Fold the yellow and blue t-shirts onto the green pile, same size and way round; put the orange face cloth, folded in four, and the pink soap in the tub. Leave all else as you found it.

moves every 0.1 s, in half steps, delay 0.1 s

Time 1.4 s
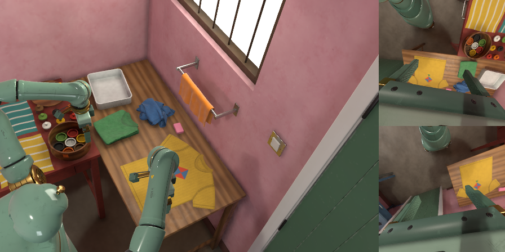C551 R512780391499600500458499591110e500743321 L431801471499600500457499590110e364739447

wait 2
L500502502
L499508506502500498500
L497516512504500496500
R498498498 L498522518503500494500e487516510
L498528522503500492500e487518511
L501534524505502489500e483524514
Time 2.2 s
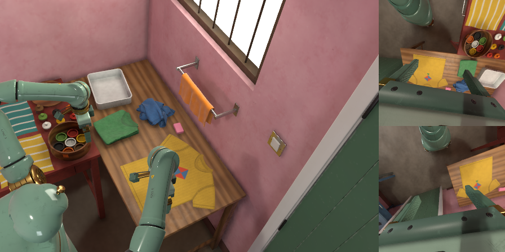C551 R512780391499600500458499591110e500743321 L431805474503600502457499590110e361743449

L503542526507504487500e480530516
R500500500 L507548527508504485500
L513552527510506483500
L519554524510510483500
L526558519512512481500e485546524
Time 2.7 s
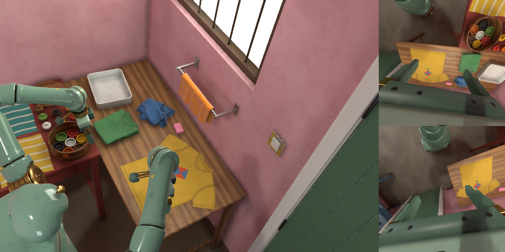C551 R512780391499600500458499591110e500743321 L433817481516598508460499592110e356753455

L536558516513514476500e487548524
L547552511513518472500
L559544506515520468500
L572534498516520464500
L583520489517522458500e501562528
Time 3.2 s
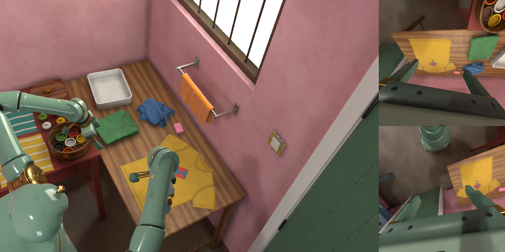C551 R512780391499600500458499591110e500743321 L445832485540590515474495596110e355767462

L594502479519524454500e505564528
L601482471519526450500e513560527
L604464460516528446500e519556526
L605448446514530444500
L599434429514536442500
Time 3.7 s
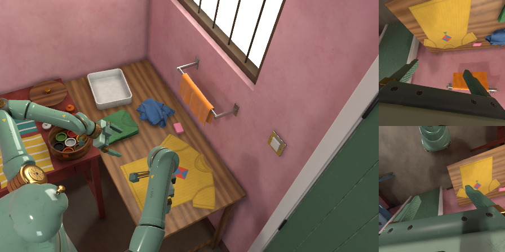C551 R512780391500600500458499591110e500743321 L471829479577562514493487599110e359783470

L589424410511542440500
L574418391509546441500
L556416371508552445500
L536420353510560449500
L513430344513566452500
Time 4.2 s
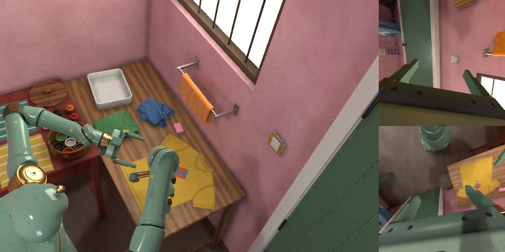C551 R512780391500600500458499591110e500743321 L491810451597517480524473593110e369794476

L490446338513570458500
L468462337516574464500
L446482341521576470500
L429504351525576475500
L419524368532574482500
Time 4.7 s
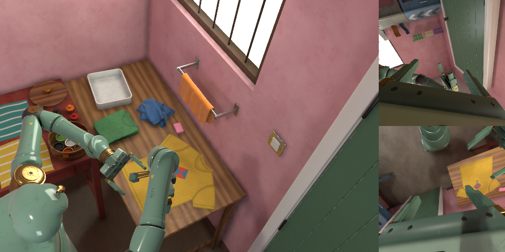C551 R512780391500600500458499591110e500743321 L485800409567496426561446558110e385801480

L413544387539572486500
L409560409543568491500e567506503
L412574433548564495500
L421582457552558496500
L431586479556552496500
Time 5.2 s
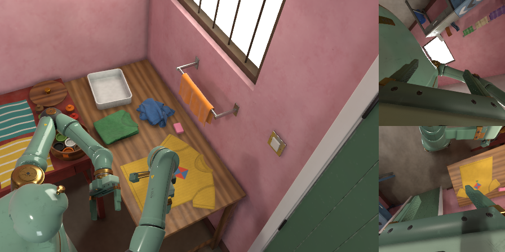C551 R512780391499600500458499591110e500743321 L463815384512525404572431491110e402801481

L445588498558544496500e560484495
L457584515558538496500e557484492
L471578529558532496500e555482490
L482570538558526494500e549478490
L493560543555520492500e547478489
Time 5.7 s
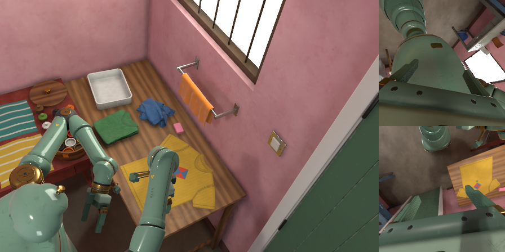C551 R512780391500600500458499591110e500743321 L451837386482569429557448436110e416797479

L503548546553514490500e545476487
L510540549549510490500e541476485
L513532547545508489500e535478486
L517522542541506487500e533480486
L518516538537504488500e531480487
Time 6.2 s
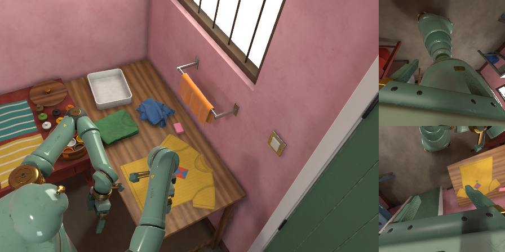C551 R512780391500600500458499591110e500743321 L453848398483593468545479413110e425791476

L518512534531502490500e525482489
L517506530525500491500e519484490
L515504525521500492500e517488490
L510502519517500492500e511492495
L507500511511500495500
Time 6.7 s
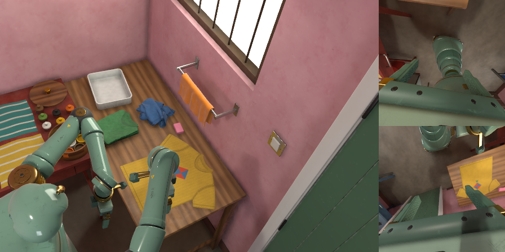C551 R512780391500600500458499591110e500743321 L457851406490599492543497410110e430788474

L505500506506500497500
hold
hold
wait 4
L498498498
hold
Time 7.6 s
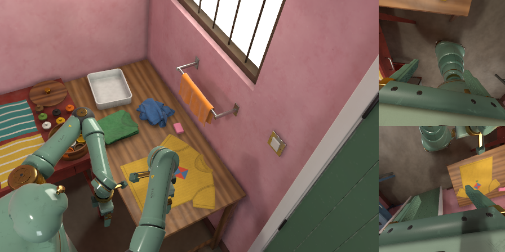C551 R512780391499600500458499591110e500743321 L458851407492600496543500410110e431787473

hold
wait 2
R500502498500502500500
R500506498500506500500
R502510496498512500500
R503516494498518498500
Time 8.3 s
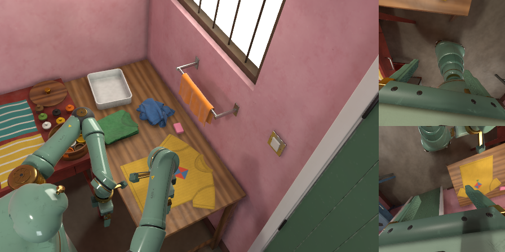C551 R512782390499600500462500592110e501743321 L458851407492600496543500410110e431787473

R503522492496524498500
R505526489496528498500
R505530487496532498500
R505534487496538496500
R504538485496542496500
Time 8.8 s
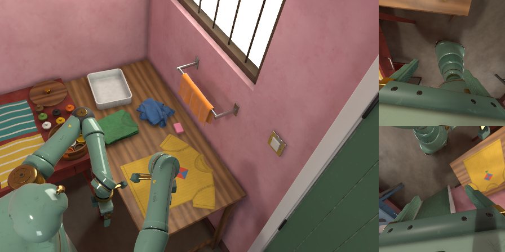C551 R514789388501600496489504599110e504746319 L458851407492600496543500410110e431787473

R504542483496546496500
R502546482495550494500
R502550480495552494500e525526485
R500550478497556494500e526528483
R497552476497558492500e526528483
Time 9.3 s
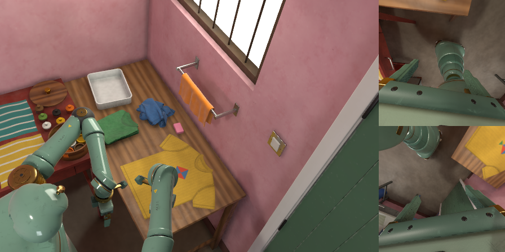C551 R515802383502600491535508593110e510751316 L458851407492600496543500410110e431787473

R495556474497560492500e525528485
R491556475499562492500e522526481
R489556473499564492500
R487556471501566492500
R485556470501566492500
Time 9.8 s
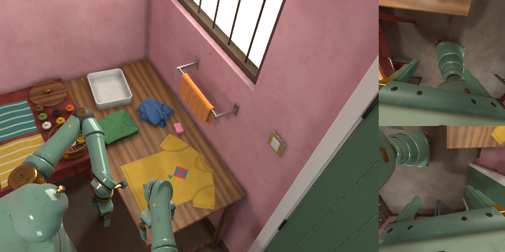C551 R513817376503599488581504559110e516759310 L458851407492600496543500410110e431787473

R481556470501566492500
R477554470503566494500
R473552471503566494500
R472548469503564494500e516530478
R470546469504562496500e512522479
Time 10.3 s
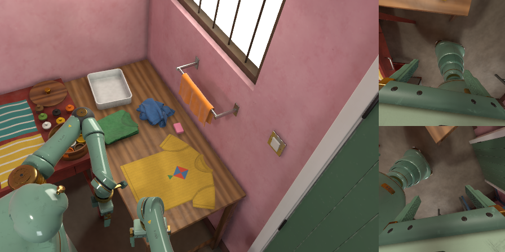C551 R506832368503599488600498503110e521768305 L458851407492600496543500410110e431787473

R468544469504562498500
R466540470504560498500
R464536470504558498500
R465532472504554500500e510528479
R467530474504552500500e508522479
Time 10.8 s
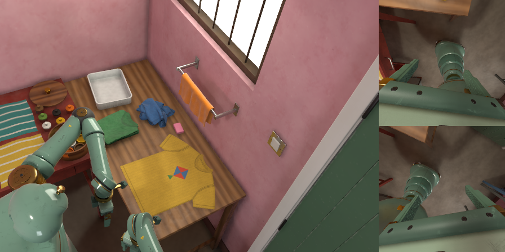C551 R498842360499600491587496451110e524775299 L458851407492600496543500410110e431787473

R467528474502548502500e506518481
R467524475502544502500
R469520477502542502500
R472516479502538502500
R474514481500532504500e503512488
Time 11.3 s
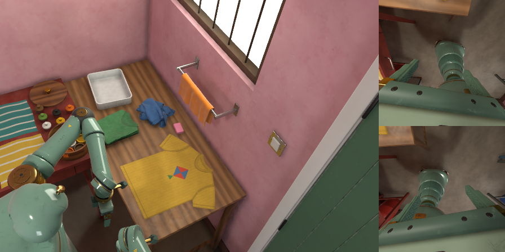C551 R490849354496600494561498421110e526781295 L458851407492600496543500410110e431787473

R478510484500528504500
R481508488500524502500
R485506490500518502500
R489504493500512502500
R493502495500506502500
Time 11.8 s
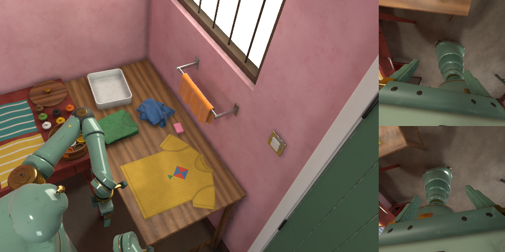C551 R485851351492600496544500410110e526784292 L458851407492600496543500410110e431787473

hold
R498500498500502500500
hold
hold
hold
B501502500
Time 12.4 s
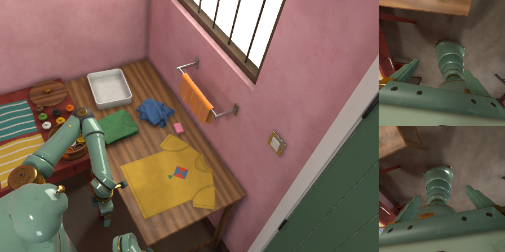C551 R485851350492600496542500409110e526784292 L458851407492600496543500410110e431787473

B504506501
B507511501
B511516502
B514521503
B517525504
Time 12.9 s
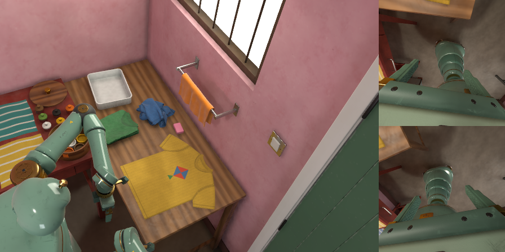C551 R486851359492600496543500410110e528784301 L459851415492600496543500410110e431787481

B520530504
B522534504
B524537504
B527540505
B528543506
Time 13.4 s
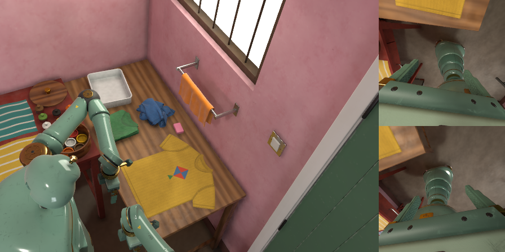C551 R488851381492600496544500410110e531784324 L460851438492600496545500411110e432787503

R500500502 L500500502 B529544506
B529545506
B530545506
B529544505
B528543505
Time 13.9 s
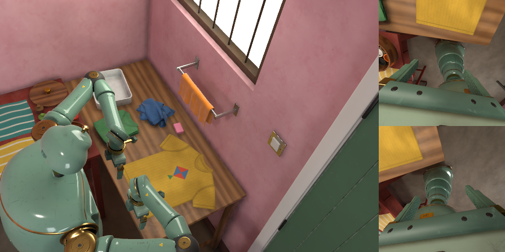C551 R492851411492600496546500411110e536784355 L462851467492600495547500412110e432787531

B527542506
B526539505
B524536505
B522533504
B519529504
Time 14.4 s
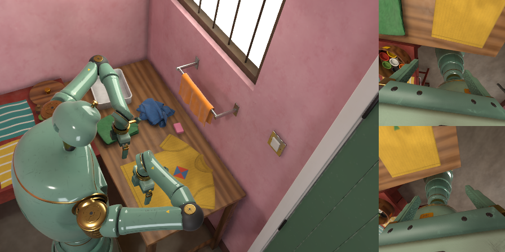C551 R494851437492600495548500412110e539784381 L463851492492600495548500413110e432787556

B516524503
B513519502
B510514502
B506509501
hold
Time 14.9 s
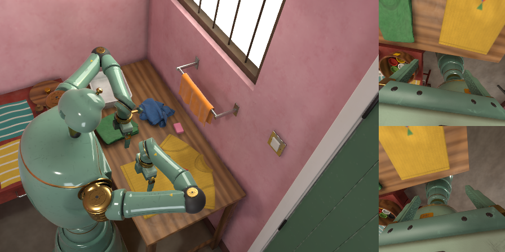C551 R495851449492600495549500413110e540784393 L464851503492600495549500413110e432787567

hold
hold
hold
hold
hold
